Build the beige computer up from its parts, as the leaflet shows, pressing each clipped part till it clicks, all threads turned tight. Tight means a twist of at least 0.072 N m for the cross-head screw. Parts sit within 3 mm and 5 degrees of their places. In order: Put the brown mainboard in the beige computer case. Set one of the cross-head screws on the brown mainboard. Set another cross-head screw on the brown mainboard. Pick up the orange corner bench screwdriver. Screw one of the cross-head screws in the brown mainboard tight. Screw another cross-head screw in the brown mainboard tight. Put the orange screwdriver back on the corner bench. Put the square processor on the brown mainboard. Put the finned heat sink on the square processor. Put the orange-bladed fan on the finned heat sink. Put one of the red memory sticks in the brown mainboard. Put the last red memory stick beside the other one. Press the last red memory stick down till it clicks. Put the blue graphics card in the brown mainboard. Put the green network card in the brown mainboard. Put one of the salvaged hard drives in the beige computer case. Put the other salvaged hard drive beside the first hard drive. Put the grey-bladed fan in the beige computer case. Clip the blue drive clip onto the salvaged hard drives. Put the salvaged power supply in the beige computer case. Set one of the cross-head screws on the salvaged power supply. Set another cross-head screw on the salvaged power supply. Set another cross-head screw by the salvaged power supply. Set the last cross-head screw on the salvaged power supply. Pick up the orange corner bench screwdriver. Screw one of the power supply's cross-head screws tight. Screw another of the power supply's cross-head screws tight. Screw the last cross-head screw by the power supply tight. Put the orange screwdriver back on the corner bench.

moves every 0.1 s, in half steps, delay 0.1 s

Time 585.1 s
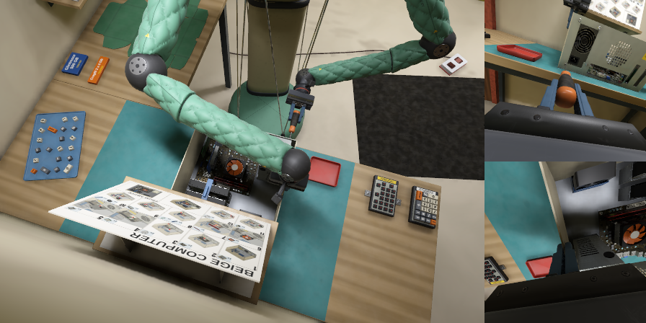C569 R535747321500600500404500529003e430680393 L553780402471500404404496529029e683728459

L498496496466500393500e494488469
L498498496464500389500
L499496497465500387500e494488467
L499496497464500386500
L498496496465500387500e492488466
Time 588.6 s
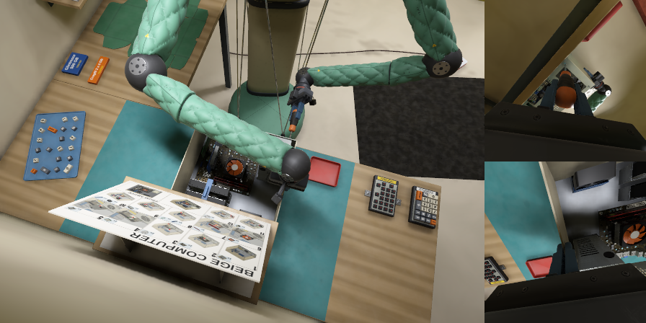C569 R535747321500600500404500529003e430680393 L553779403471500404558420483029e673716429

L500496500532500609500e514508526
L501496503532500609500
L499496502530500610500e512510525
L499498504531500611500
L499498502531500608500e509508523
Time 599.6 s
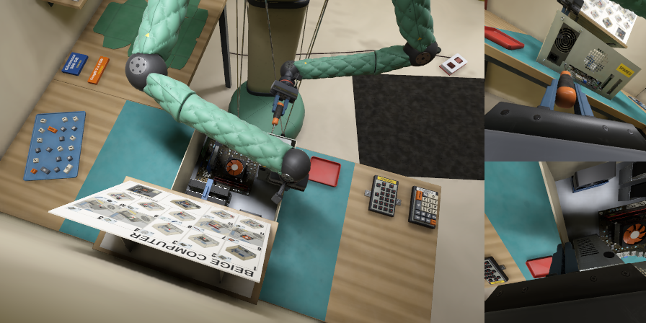C569 R535747321500600500404500529003e431680393 L536774408471500404406482529029e671736456

L497498493464500386500e491486460
L497498493465500384500e490486457
L497496493465500384500e489484456
L497496493466500385500e489484456
L496496495465498384500
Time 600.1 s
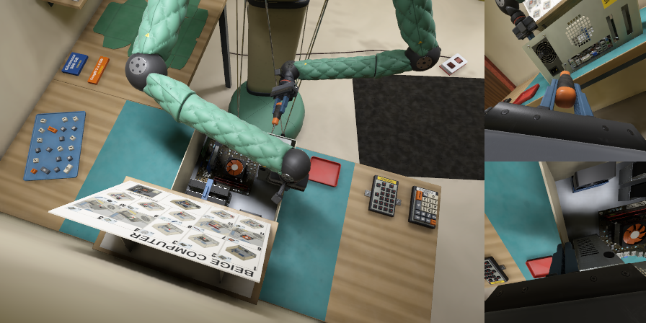C569 R535747321500600500404500529003e431680393 L536774408471500404439577518029e669732448

L496496495465500387500e486484457
L498496496467500388500e485480454
L498496496465500384500
L496498495465500384500e483480454
L495496497465500387500e480480450
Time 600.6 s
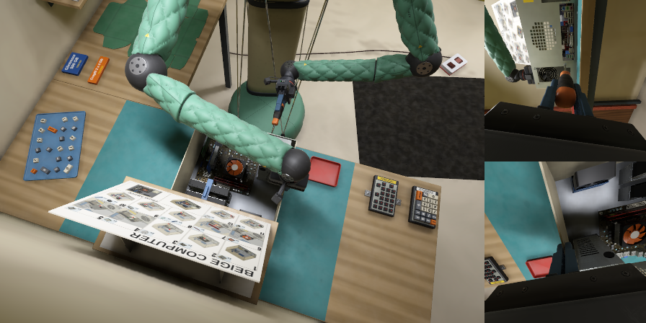C569 R535747321500600500404500529003e431680393 L536773408471500404536593489029e666729438

L495496497465500387500e479478449
L495498497465500384500e479478449
L496498495466500385500e477476448
L496498495465500384500
L496498495466500385500e474472449
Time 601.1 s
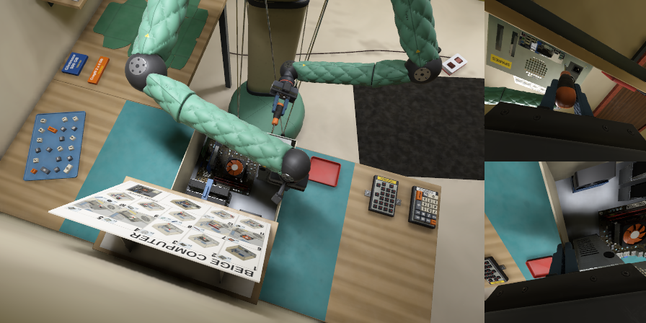C569 R535747321500600500404500529003e431680393 L536773408471500404595512472029e661724427

L496498495466500385500e470468444
L498498496465500384500
L496498495465500387500e465470445
L498498496466500385500
L496498495467500388500e457464442
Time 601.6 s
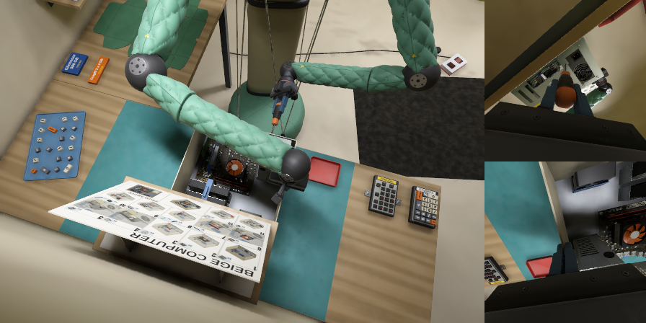C569 R535747321500600500404500529003e431680393 L535773408471500404556418484029e654718415

L498498496475500423500
L496498495490500464500
L498498496
hold
hold
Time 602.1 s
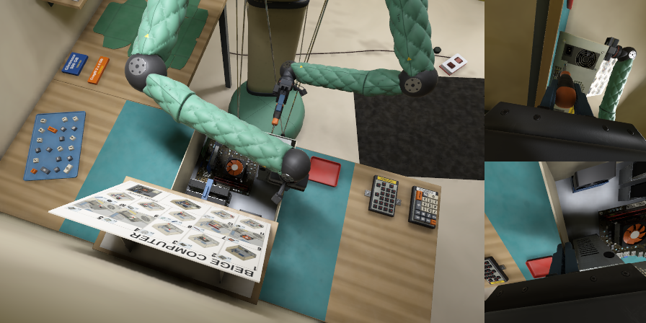C569 R535747321500600500404500529003e431680393 L535773408471500404503400499029e647714408

L499498502503500509500e517506514
L499496509507500522500e535520538
L502496511516500554500
L502496511526500590500
L501498506531500608500e538522547
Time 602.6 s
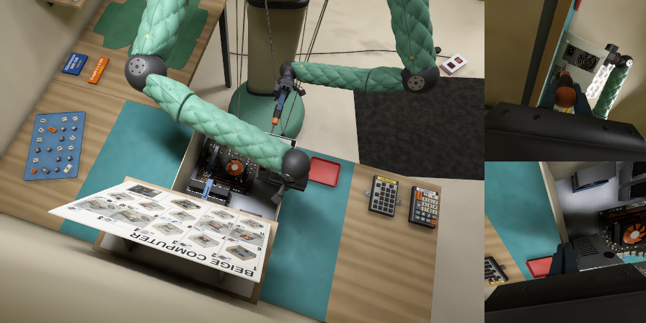C569 R535747321500600500404500529003e430680393 L535773409472500404523403493029e653718415

L499496504531502611500e531518540
L499496502532500616500e529516539
L499496502534500617500
L501498503534500615500e524516540
L501498503531500611500
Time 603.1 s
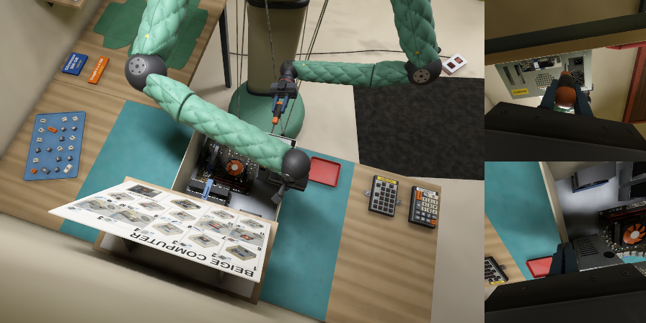C569 R535747321500600500404500529003e430680393 L536773409471500404592474472029e661724428

L499498502531500608500e518514531
L501498503531500608500
L499498502531500608500e514510529
L499498502531500608500
L499498502531500608500e513510528
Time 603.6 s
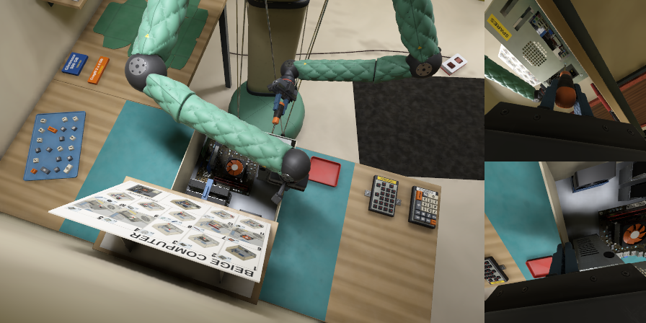C569 R535747321500600500404500529003e430680393 L536773409471500404568571480029e666729438

L499500504532500609500
L499498502532502609500e509508526
L499498504532502609500e508508524
L499498502532500609500e506508523
L498500503532500609500
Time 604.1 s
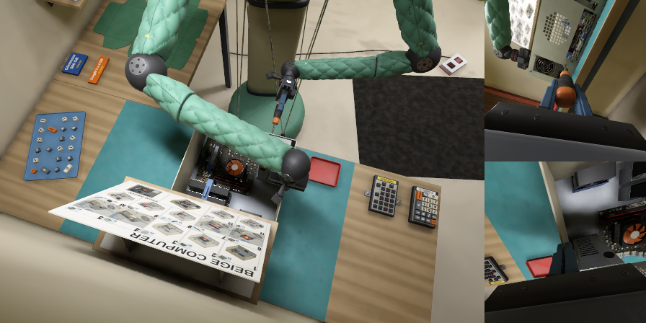C569 R535747321500600500404500529003e430680393 L536773409471500404476597507029e669732447

L496498502531500608500e505510525
L498498503531500611500
L498498503531500608500e503508521
L498498503532500606500
L496498502530502602500e502506518
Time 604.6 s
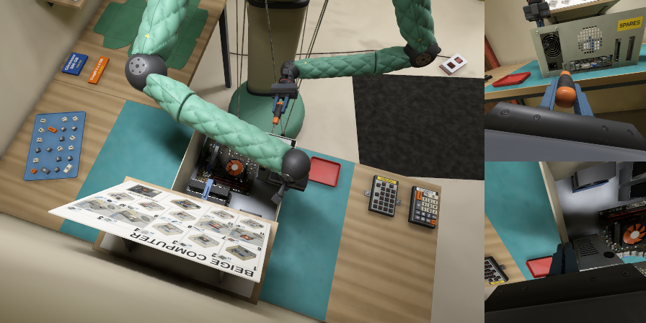C569 R535747321500600500404500529003e431680393 L536774409471500404408528527029e671735456

L498498503518500566500
L499496502508500524500
hold
hold
L499498502497500501500
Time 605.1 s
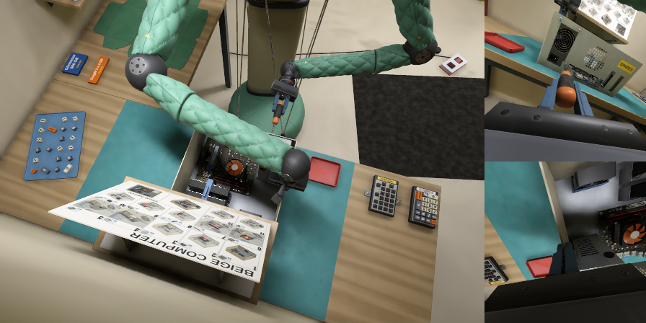C569 R535747321500600500404500529003e431680393 L536774409471500404407477528029e671736459

L497498501
L495498497
L496496492498500492500
L497496493487500455500e495492475
L498498496473500414500
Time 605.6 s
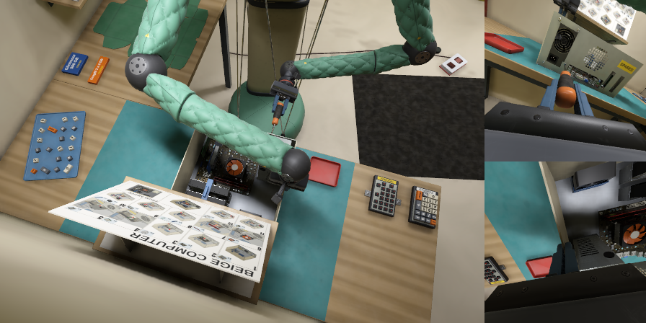C569 R535747321500600500404500529003e431680393 L536774408471500404406479528029e671737459

L497498498466500393500e493488461
L498498496465500387500
L498496496465500384500e492484458
L498496496465500387500e490484457
L497496498466500385500e489484456
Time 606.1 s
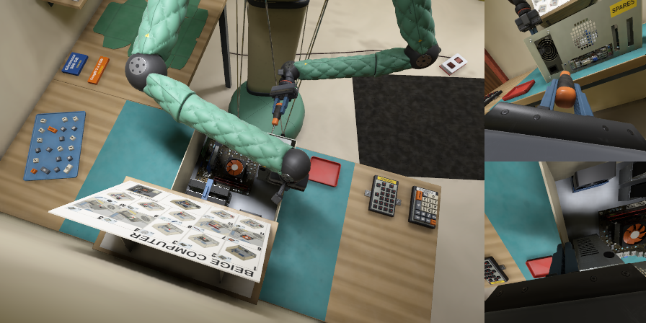C569 R535747321500600500404500529003e431680393 L536774408471500404428566522029e670734451

L497496498465500387500
L497496498465500387500e488484458
L497496498465500384500
L497496498465500387500e485482454
L497498498465500387500
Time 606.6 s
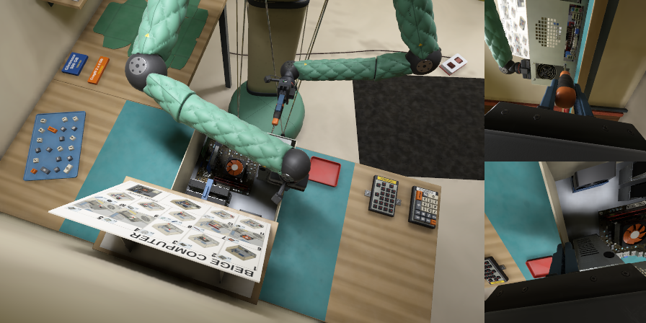C569 R535747321500600500404500529003e431680393 L536773408471500404521598494029e668730442

L497496498466500385500e482480452
L497496498465500387500
L497496498465500387500e480478450
L497498498465500387500
L497496498466500385500e474476449
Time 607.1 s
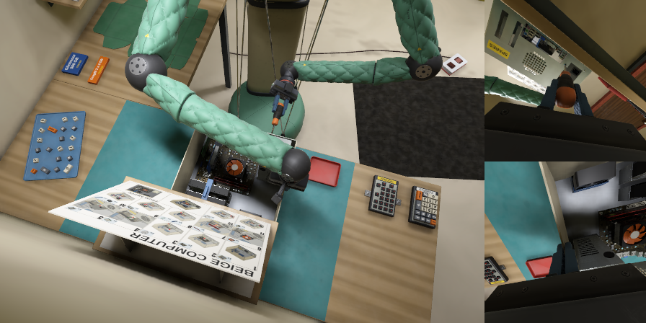C569 R535747321500600500404500529003e431680393 L536773408471500404592529473029e664726432

L497498498465500387500
L495498497465500387500e471474447
L497498498465500387500e468472444
L497498498465500387500
L497498498465500384500e464470446
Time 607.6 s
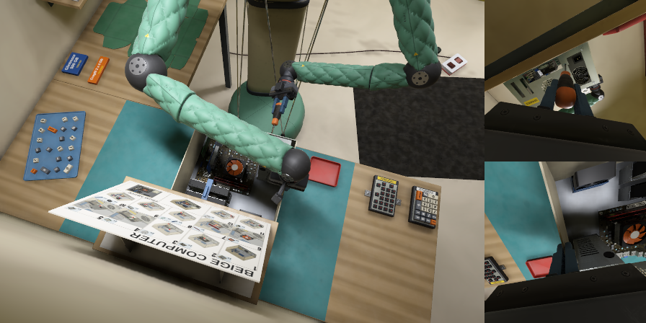C569 R535747321500600500404500529003e431680393 L535773408471500404569430479029e657721420

L497498498466500390500
L497496498479500428500
L498498496
hold
hold
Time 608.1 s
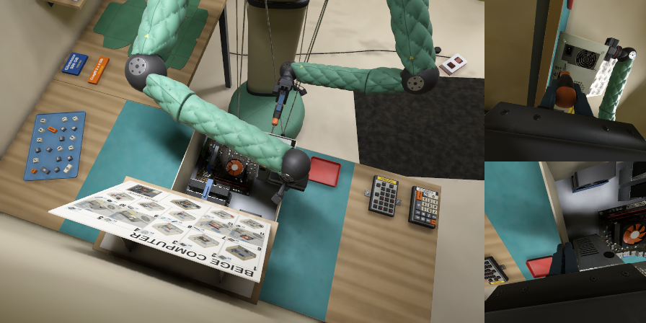C569 R535747321500600500404500529003e431680393 L535773408472500404503400499029e651717412

L499496504502500511500e514506515
L500496510508500527500e532520539
L502496511518500563500
L502496508527500596500
L501496506531500611500e530520545
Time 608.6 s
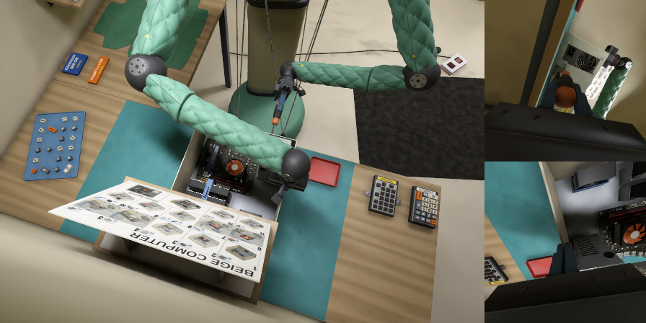C569 R535747321500600500404500529003e430680393 L536773409472500404526404492029e656720419

L499498504534500615500
L498498503534500615500e525516538
L499498502532500613500e521514533
L499496502532500613500
L501498503531500611500e520512535
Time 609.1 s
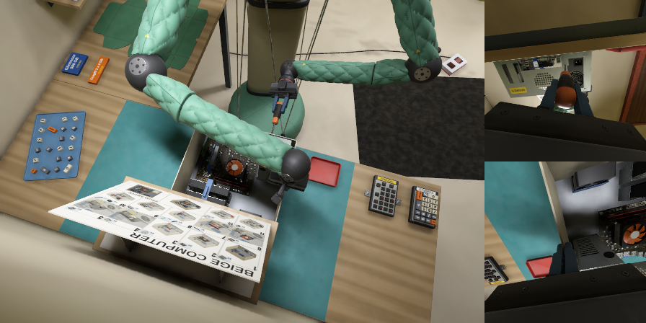C569 R535747321500600500404500529003e430680393 L536773409472500404594478472029e663726431

L501498503532500609500
L499498502532500609500e514510529
L499498504531500611500
L499496502530500610500e513510528
L499500502531502608500
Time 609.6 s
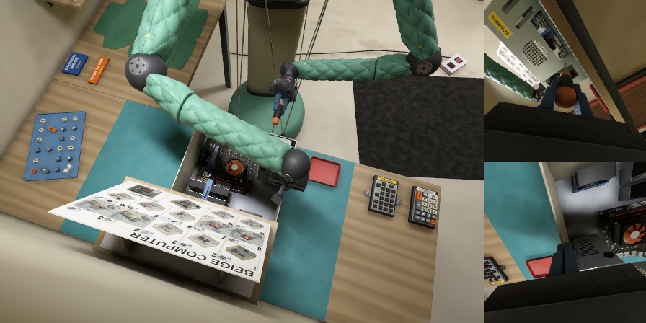C569 R535747321500600500404500529003e430680393 L536773409471500404565574481029e667730441

L499498502532502609500e509508526
L499500504532500609500e508510524
L498498503534500607500
L498498503532500609500e505510525
L498498503531500608500
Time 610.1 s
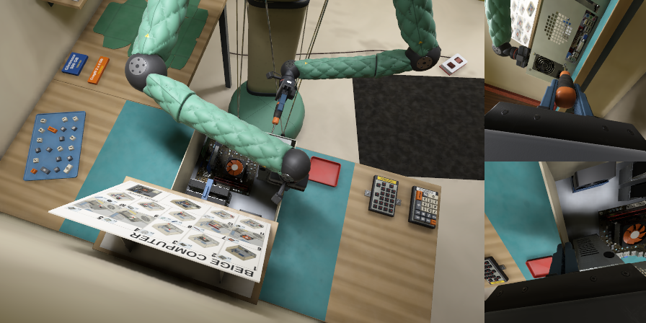C569 R535747321500600500404500529003e430680393 L536774409471500404472596509029e670733450

L496498502531500608500e501508523
L498498503532500609500
L498498503532500609500e503508521
L499498502532500609500
L497498501527500596500e500506514
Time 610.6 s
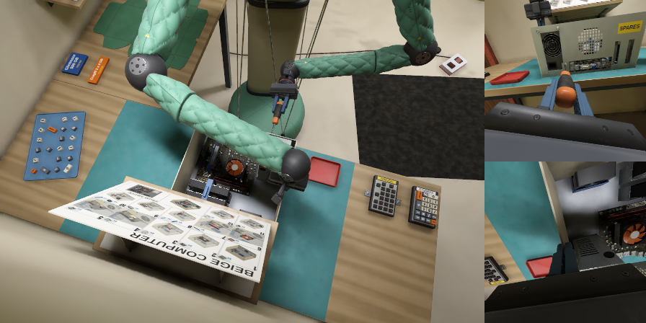C569 R535747321500600500404500529003e431680393 L536774409471500404407524528029e671736458

L498498503515500556500
L499498502505500518500
L499498502
hold
hold
